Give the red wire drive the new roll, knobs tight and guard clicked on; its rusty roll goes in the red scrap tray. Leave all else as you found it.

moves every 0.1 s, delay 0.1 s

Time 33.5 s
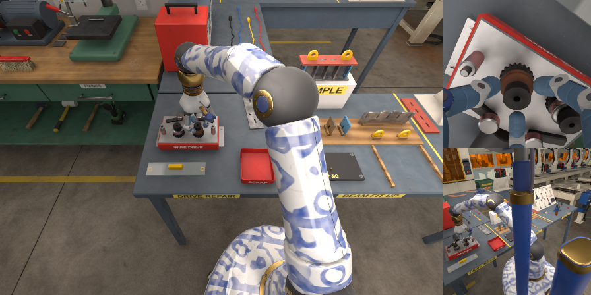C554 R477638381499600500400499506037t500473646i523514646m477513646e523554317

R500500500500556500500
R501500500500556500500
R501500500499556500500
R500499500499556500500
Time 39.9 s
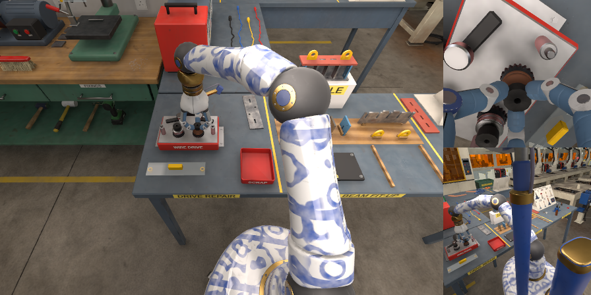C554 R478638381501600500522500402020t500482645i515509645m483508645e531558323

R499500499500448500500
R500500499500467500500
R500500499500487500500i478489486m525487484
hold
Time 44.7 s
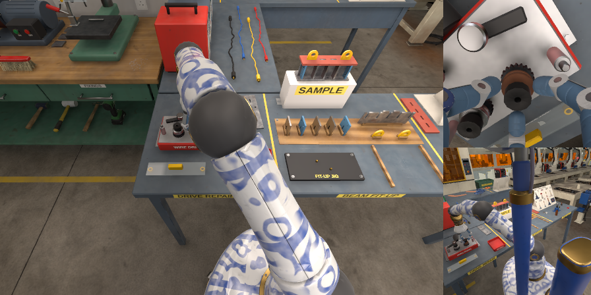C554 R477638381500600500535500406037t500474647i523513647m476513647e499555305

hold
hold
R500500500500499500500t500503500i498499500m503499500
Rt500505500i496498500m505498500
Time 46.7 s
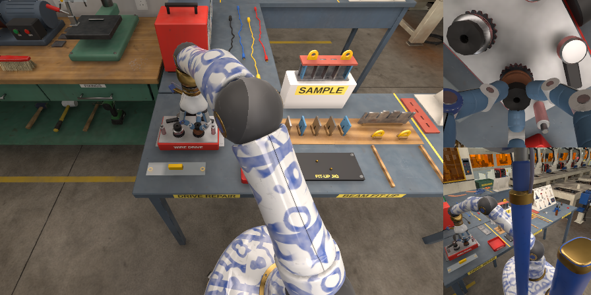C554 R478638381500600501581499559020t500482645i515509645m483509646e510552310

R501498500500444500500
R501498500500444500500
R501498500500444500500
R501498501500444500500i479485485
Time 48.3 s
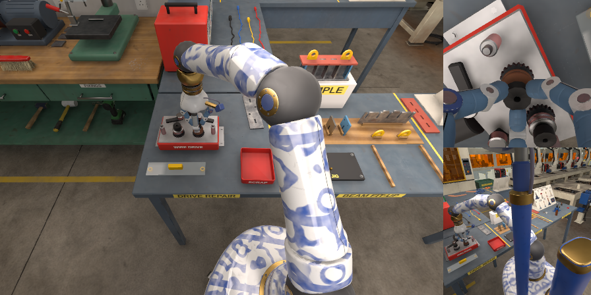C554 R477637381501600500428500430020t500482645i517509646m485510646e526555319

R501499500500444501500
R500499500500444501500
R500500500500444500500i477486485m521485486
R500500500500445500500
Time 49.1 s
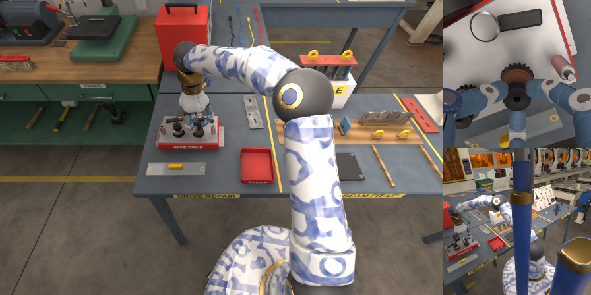C554 R477637381501600500565499424020t500482645i517508645m484510645e534560325

R500499500t500516492i480488487m518487489
Rt500512494i484490491m513489492
hold
hold
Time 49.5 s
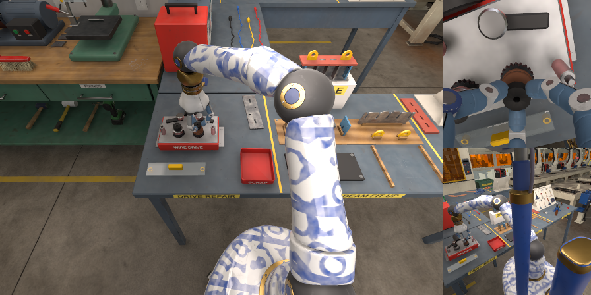C554 R478637381501600500566499425021t500481645i516508646m484509646e534560325

R500491500500502500500t500513494i485490491
R501482499500505500500
R503475495500516500500
R507473490500527500500
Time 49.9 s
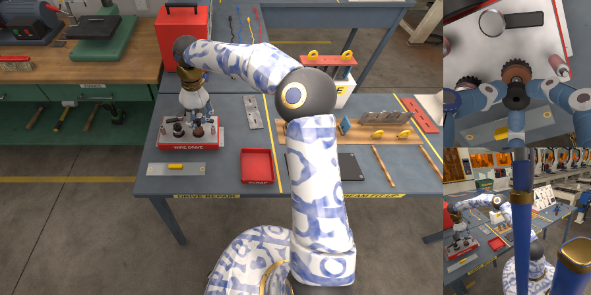C554 R478632381501600500561500421021t500481646i516508645m484509646e534559324

R516480477500534500500t500515493i484489490m515490491
R524491464500538500500t500517492i481488488m518488489
R529498458500539500500t500519490i479487486m520487487
R529500458499539500500t500520490i478486485m521486486
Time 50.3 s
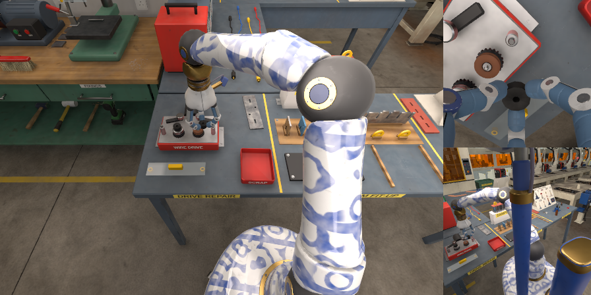C554 R485626370500600501515501401021t500481645i516508645m484509646e538547313

R529503459499539500500
R527508462499541500500
R520520470499542500500
R513531481499541500500
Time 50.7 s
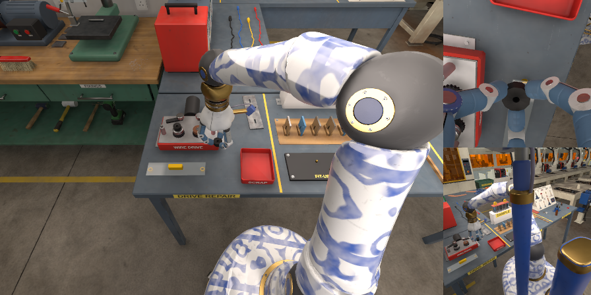C554 R498630352500600501450501413020t500481645i516508645m484509646e541534292

R507538491498537500500
R502540497499533500500
R500536499500523500500
R500529499500514500500
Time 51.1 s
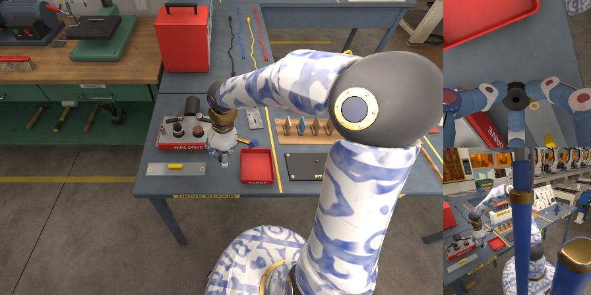C554 R499646350500600500417500445020t500481645i516508645m484509646e539536297

R501522499
R500516500
R500508500t500514493i485489491m514489492
Ri486490491m513490492
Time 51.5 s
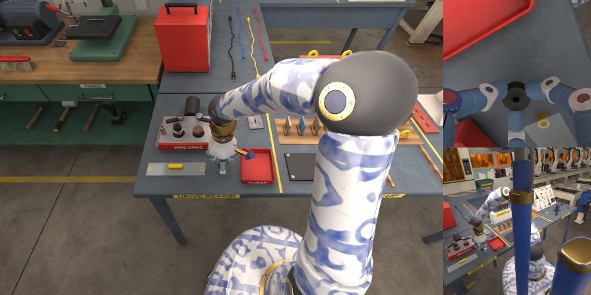C554 R499653350500600499414499449020t500481645i516508645m484509646e538538301

hold
Rm514490492
R500501500
R500505500
R500509500
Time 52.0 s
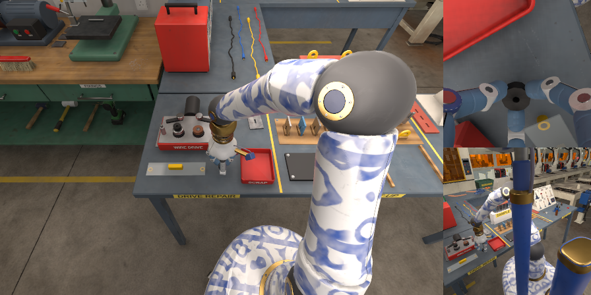C554 R499654350500600500414500449021t500481645i516508645m483509646e538539301

R500510500
R500509500501501499500
R500505500
R500502500
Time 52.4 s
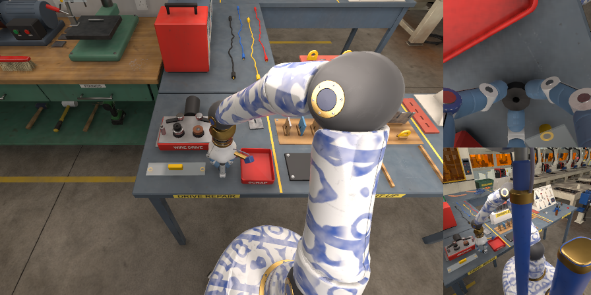C554 R499658350500600500414500450021t500481645i516508645m483509646e537540303

hold
hold
Rt500507497i493494496m507495496
Rt500499500i499500500m501500500
Ri501500500m499500500
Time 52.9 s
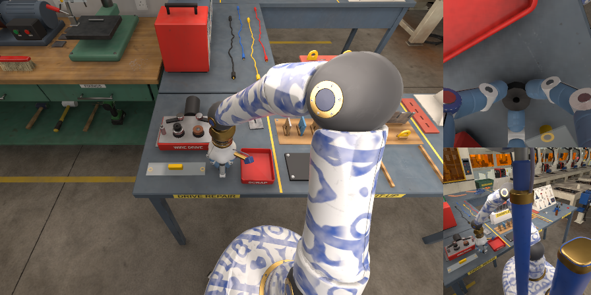C554 R499658350501600500413501450023t500480646i517509645m482509646e537540304

Rt500498500i501501500m499500500
Rt500498500i501501500m498501500
Rt500498500i502501500m498501500
Rt500491500i508505500m492505500
Rt500491501i508505501m492505500
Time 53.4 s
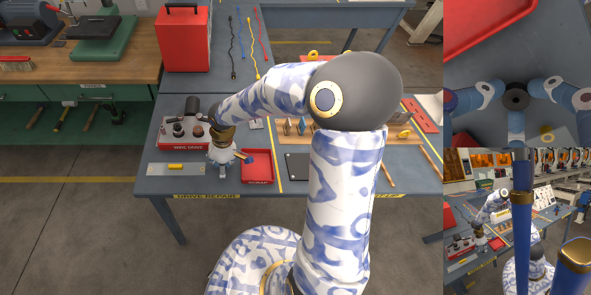C554 R499658350501600500414501450027t500478646i519510646m481510646e537540304

hold
Ri503503501
R500494500m499501500
R500485500i501501500
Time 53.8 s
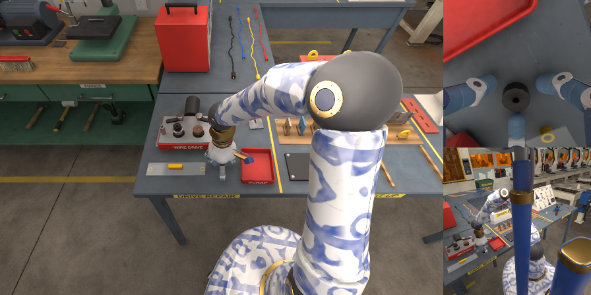C554 R499658350501600500414501450045t500469647i526515646m473515646e537540304

R500475500500501500500
R500466500500504500500
R500459500500509500500
R499455501499516500500
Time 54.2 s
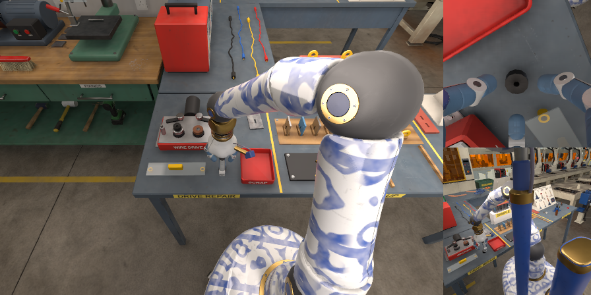C554 R499648350501600501412501452046t500469647i527516646m473515646e538537298

R494458509499521500500
R486465521500525500500
R479477532500526500500
R473490539499524500500
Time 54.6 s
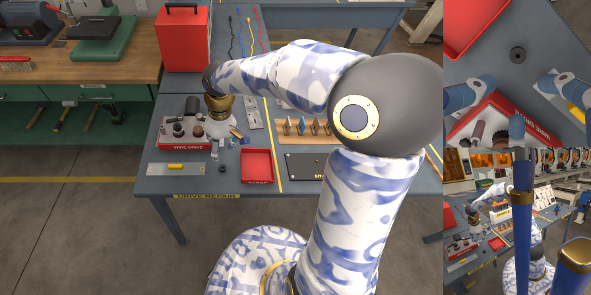C554 R495630355501600501401501483046t500469647i527516646m473515646e536535295

R471499543500523500500
R470502543500522500500
R473507539501522500500
R478515533501522500500
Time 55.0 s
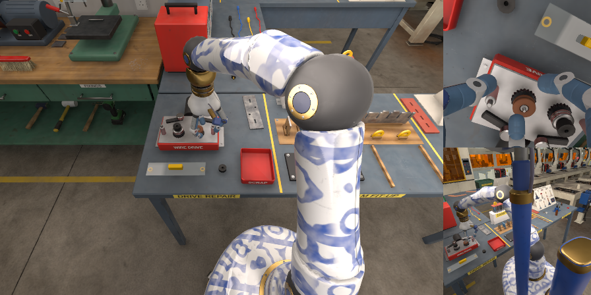C554 R485628371501600499401501513046t500469647i527516646m473515646e530544307

R484522523501521501500
R491527513501517501500
R496526505501513500500
R500521501501509500500
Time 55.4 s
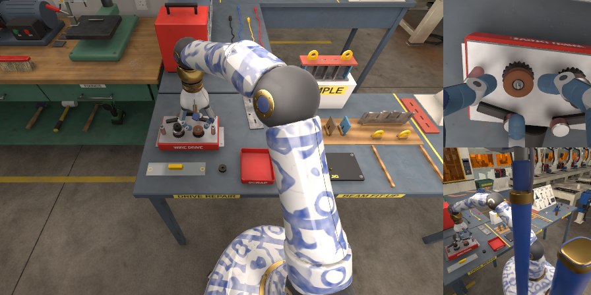C554 R478636381500600499409501541046t500469647i527516646m473515646e523553317

R500513500501506500500
hold
hold
hold
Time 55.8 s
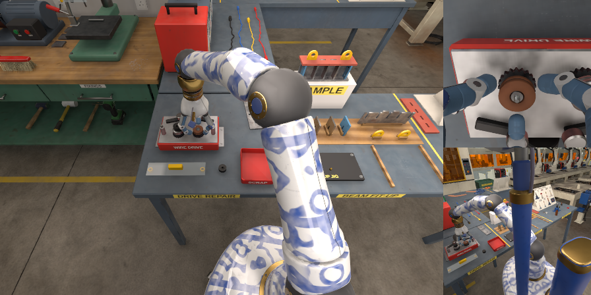C554 R477642381501600500413500550046t500469647i527516646m473515646e521555318

Rt500503500i498499500m502499500
Rt500505500i493496500m507497500
Rt500505500i496498500m508496500
Rt500505500i496498500m504498500
Rt500505500i496498500m503498500
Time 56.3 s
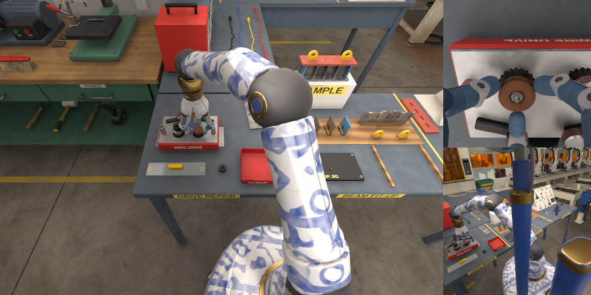C554 R477642381501600500413500550036t500473647i523513647m478513646e521555318

Rt500505498i493496497m506497497
Rt500509496i487492494m513492494
Rt500511495i486491493m514491493
R500499500m513492494
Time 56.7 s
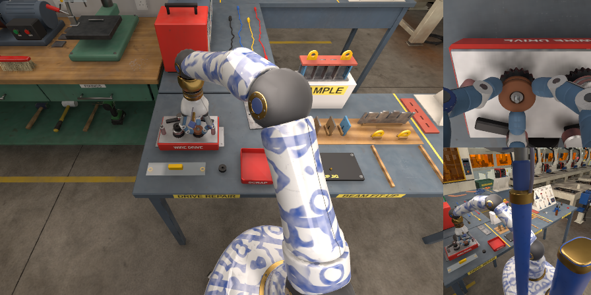C554 R477643381501600500413500550032t500475646i521513646m480511646e522555318

R500493500m513493494
R500487500
R500483500500501500500t500511495i486491493
R502480499500504500500m514492493
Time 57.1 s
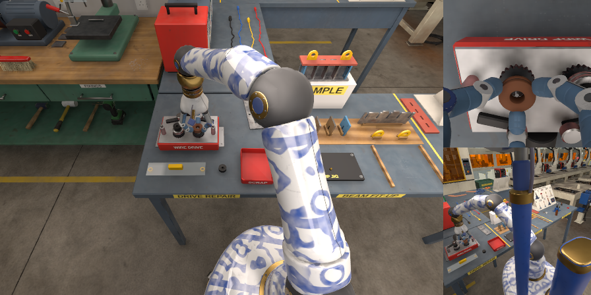C554 R477638381500600500413500550031t500476646i521513646m480511646e522554317

R510478494500510500500t500513494i483489491m516491492
R520478489500515500500t500514494i482488490m518490491
R533485482500519500500t500515494i481488490
R544494476500520500500
